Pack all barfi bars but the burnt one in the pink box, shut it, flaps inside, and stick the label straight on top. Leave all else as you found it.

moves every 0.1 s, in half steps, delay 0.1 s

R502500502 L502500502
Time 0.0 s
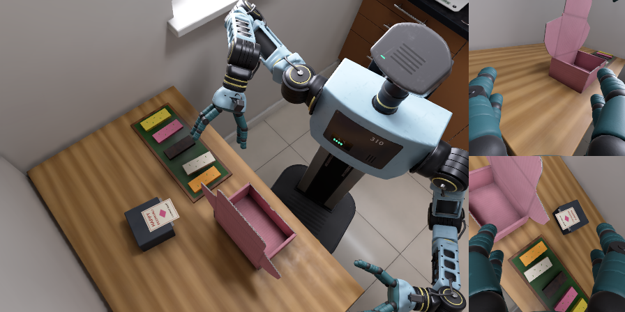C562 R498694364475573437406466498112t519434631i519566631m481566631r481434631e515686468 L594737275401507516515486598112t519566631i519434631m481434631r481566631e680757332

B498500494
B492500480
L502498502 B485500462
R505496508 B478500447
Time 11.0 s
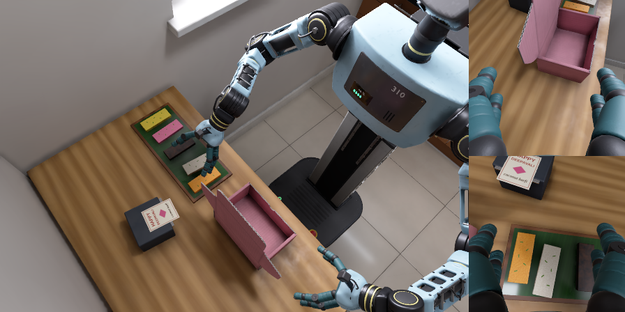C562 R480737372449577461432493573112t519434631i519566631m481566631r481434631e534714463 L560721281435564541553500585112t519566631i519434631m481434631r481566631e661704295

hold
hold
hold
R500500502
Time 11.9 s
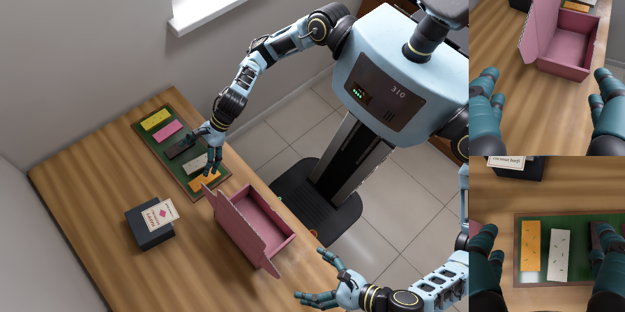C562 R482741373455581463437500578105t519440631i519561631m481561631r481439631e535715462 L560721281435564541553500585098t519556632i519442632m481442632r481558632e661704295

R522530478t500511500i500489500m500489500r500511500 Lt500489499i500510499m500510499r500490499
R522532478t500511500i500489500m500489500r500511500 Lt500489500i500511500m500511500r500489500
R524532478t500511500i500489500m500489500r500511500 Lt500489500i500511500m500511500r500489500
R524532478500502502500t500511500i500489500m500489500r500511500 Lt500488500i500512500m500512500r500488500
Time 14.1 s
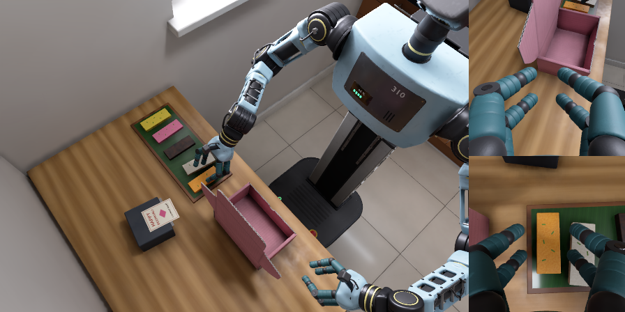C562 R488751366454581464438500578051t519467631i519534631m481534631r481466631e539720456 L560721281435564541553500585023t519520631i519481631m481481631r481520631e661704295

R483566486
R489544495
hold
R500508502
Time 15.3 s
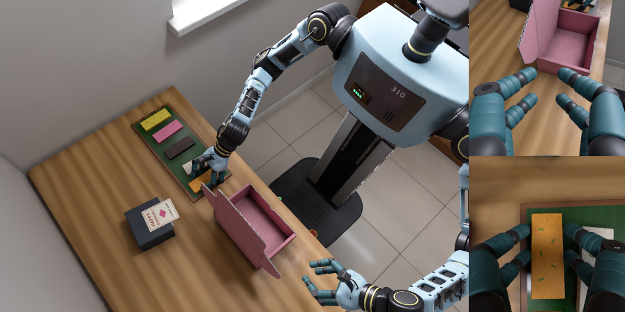C562 R485762363455581464438500578034t519475631i519525631m481528631r481473631e539721454 L560721281435564541553500585023t519520631i519481631m481481631r481520631e661704295

R500492502t500498501i500503501m500498500r500501500
R502454502
R504412500
R520382494500498500500r500502500
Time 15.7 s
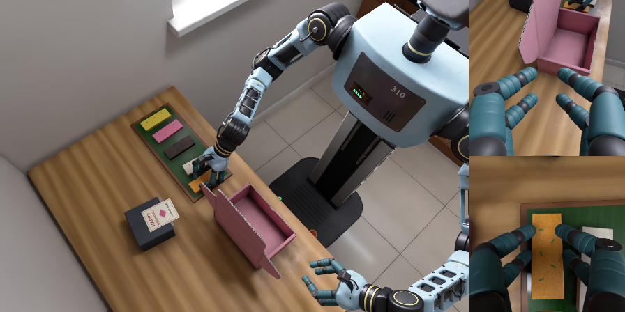C562 R485759363455581464438500578030t519476631i519522630m481527631r481473631e538720454 L560721281435564541553500585023t519520631i519481631m481481631r481520631e661704295

R541374484m500497500e474490478
R570384473500496500500r500503500
R589406465502494500500m500496500r500504500
R576436471
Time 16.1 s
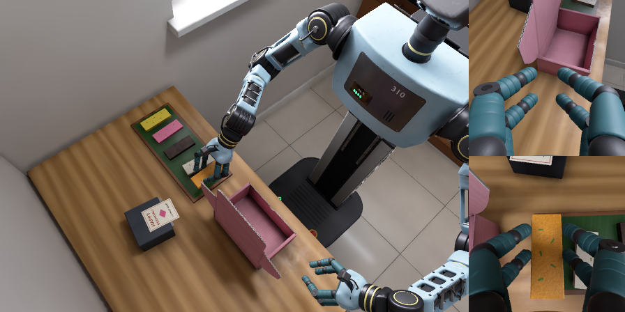C562 R491741361455581463437500578034t519475631i519525631m481527632r481472632e536720450 L560721281435564541553500585023t519520631i519481631m481481631r481520631e661704295

Rm500495499
Rr500505499
R508494499
R504498502498500500500m500495499r500506498
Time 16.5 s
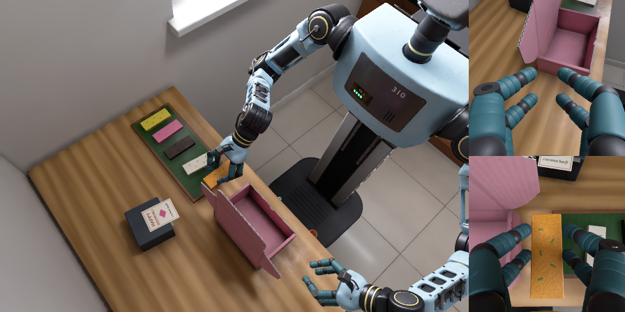C562 R499735357456582463436500576034t519475631i519525631m481527632r481472632e536720447 L560721281435564541553500585023t519520631i519481631m481481631r481520631e661704295

R502498502
hold
Rm500494499
R515498485m500494498r500506499
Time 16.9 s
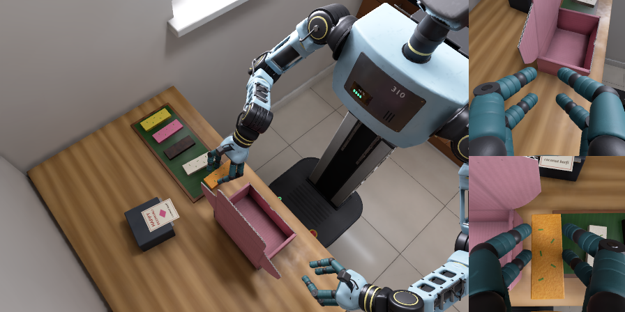C562 R499735357455581463436500576034t519475631i519525631m481527632r481473631e536720447 L560721281435564541553500585023t519520631i519481631m481481631r481520631e661704295

R538500452
R561500422r500507499
R575502402m500493498e514510400
R582500394r500507498e518504394
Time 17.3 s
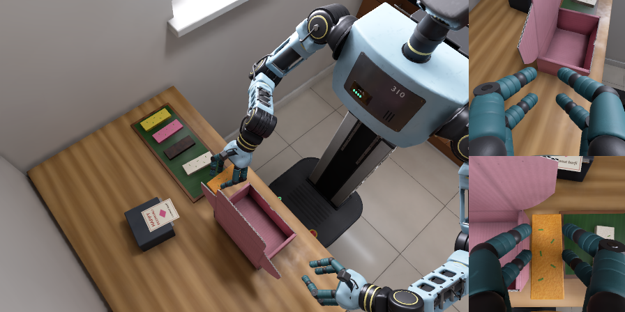C562 R504735350455581463436500577034t519475631i519525631m481527631r481473631e538722438 L560721281435565541553500585023t519520631i519481631m481481631r481520631e661704295

R584500391e522498393
R584498391r500508498e530494393
R584500391m500493499e534488394
R582510396m500492499e539486402
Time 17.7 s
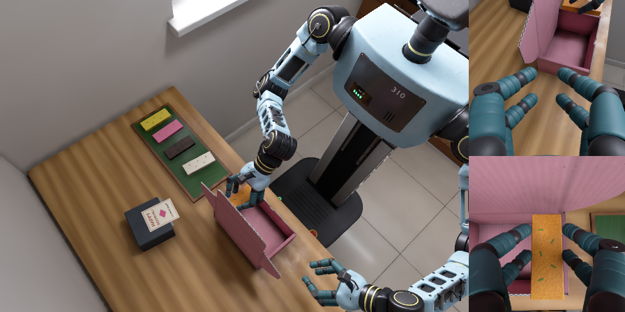C562 R516736333455581463436499577034t519475631i519525631m481527631r481473631e541722422 L560721281435564541553500585023t519520631i519481631m481481631r481520631e661704295

R577526400e540486412
R562552416e538490436
R540580440r500509498
R523602464
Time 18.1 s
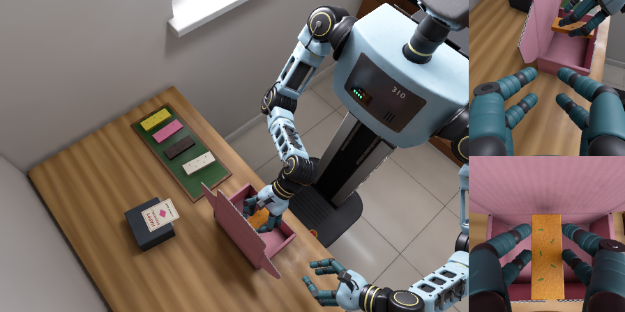C562 R527741318455581463436499577034t519475631i519525631m481527631r481473631e547720410 L560722281435564541553500585023t519520631i519481631m481481631r481520631e661704295

R508616483
R502610496m500491498
R500590502
R500562504t500489500i500511500m500503499r500498500
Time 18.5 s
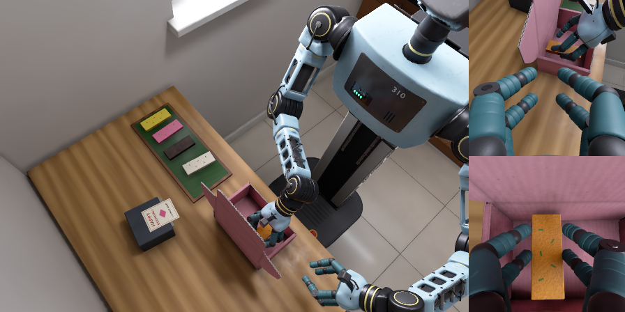C562 R529757314455581463436499577034t519475631i519525631m481527631r481473631e551721411 L560721281435564541553500585023t519520631i519481631m481481631r481520631e661704295

R501536506m500504499r500496500
R498516504m500506499r500494500
Rm500506500r500494500
Rm500506500r500494500
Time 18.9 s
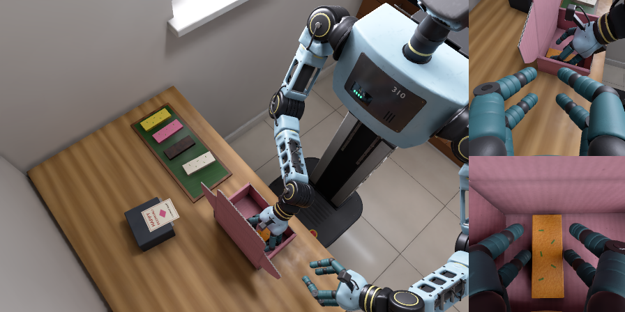C562 R529763314455581463436500576055t519464631i519535631m481531631r481469631e551722411 L560721281435564541553500585023t519520631i519481631m481481631r481520631e661704295

hold
R503476506r500497500e490496499
R507432509e486494497
R508392517e480492496
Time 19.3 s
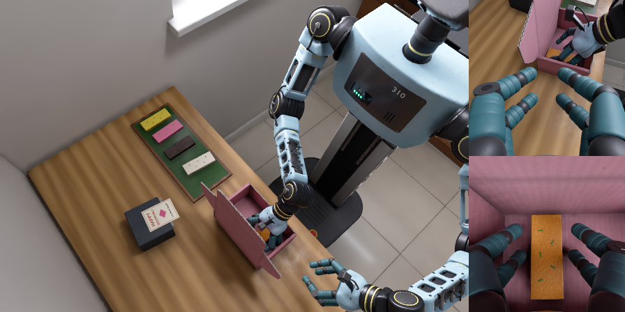C562 R529762314455581462436500576056t519464631i519536631m481536631r481465631e551722412 L560722281435564541553500585023t519520631i519481631m481481631r481520631e661704295

R503368528e478490496
R483380550
R455414577502502500500
R429450599502504500500
